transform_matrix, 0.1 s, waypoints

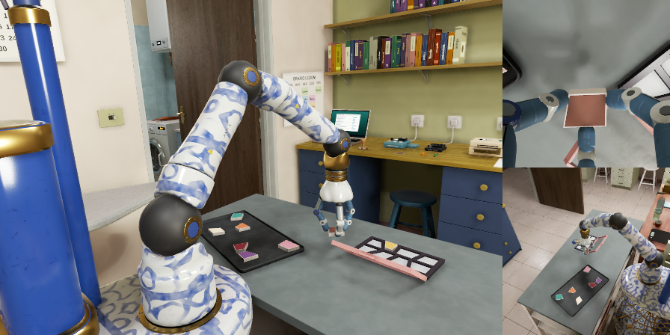R 560 -46 77, 0 1 -100, 21 -98 -1, 38, tips 0 -27 147, 24 15 146, -22 13 145. Base. Camera -246 -517 506, 69 68 -25, 69 -72 -6
matrix: 0.977 0.214 0.004 0.560 0.214 -0.977 0.006 -0.046 0.005 -0.005 -1.000 0.077; gripper: 0.038; thumb: 0.000 -0.027 0.147; index: 0.024 0.015 0.146; middle: -0.022 0.013 0.145
base: 0.000 0.000 0.000

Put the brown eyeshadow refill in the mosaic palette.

matrix: 0.997 -0.082 0.008 0.594 -0.082 -0.997 -0.004 -0.128 0.008 0.003 -1.000 0.077; gripper: 0.024; thumb: 0.000 -0.022 0.146; index: 0.020 0.010 0.145; middle: -0.020 0.012 0.145
base: 0.000 -0.001 0.000
